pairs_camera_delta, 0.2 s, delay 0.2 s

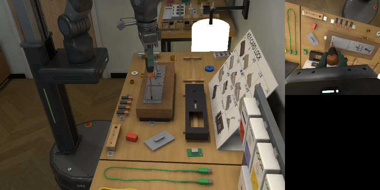R 25 -124 1020, 8 83 56, -19 -54 82, 31. Camera 721, -8 -82 -56

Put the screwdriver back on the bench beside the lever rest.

position x=+12 y=-42 z=+36 rotation rx=-2.3 ry=-17.0 rz=-13.5 grip=-9
